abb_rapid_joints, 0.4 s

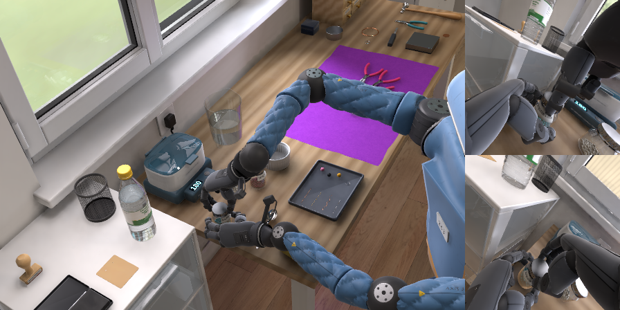R joints 113 48 -100 98 57 -82 89, 668 -313 823, 0 0 -100, 82 -58 0, 34, tips 17 22 123, 26 73 124, 6 70 124, -14 43 56. L joints 80 -21 -84 44 7 -28 137, 669 -308 778, 15 -88 -44, -99 -17 1, 53, tips 17 -12 124, 27 -82 125, 6 -80 125, -13 -40 67. Torso joints 175. Camera 735 634 1847, -9 -74 -66, -97 21 -10
T_ROB_R: MoveAbsJ [112.6,48.1,-100.0,97.9,57.1,-82.5,88.6], vmax, fine, tool0;
T_ROB_R: g_MoveTo 33.5;
T_ROB_R: Set_thumb [16.8,21.5,123.1];
T_ROB_R: Set_index [25.9,73.2,124.4];
T_ROB_R: Set_middle [5.6,69.9,123.6];
T_ROB_R: Set_ring [-13.6,42.8,56.4];
T_ROB_L: MoveAbsJ [80.5,-20.9,-84.0,43.5,6.7,-27.6,136.5], vmax, fine, tool0;
T_ROB_L: g_MoveTo 52.6;
T_ROB_L: Set_thumb [16.8,-12.3,123.6];
T_ROB_L: Set_index [26.8,-82.4,125.0];
T_ROB_L: Set_middle [5.6,-80.4,124.8];
T_ROB_L: Set_ring [-13.1,-40.2,66.7];
Set_torso [175.4];

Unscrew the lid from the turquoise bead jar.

T_ROB_R: g_MoveTo 18.6;
T_ROB_R: Set_thumb [24.8,72.5,97.1];
T_ROB_R: Set_index [23.9,43.2,114.4];
T_ROB_R: Set_middle [5.6,44.9,112.6];
T_ROB_R: Set_ring [-13.5,42.9,56.4];
T_ROB_L: g_MoveTo 47.4;
T_ROB_L: Set_thumb [16.8,-14.3,123.7];
T_ROB_L: Set_index [26.4,-77.3,125.0];
T_ROB_L: Set_middle [5.6,-78.0,125.0];
T_ROB_L: Set_ring [-13.1,-40.2,66.8];
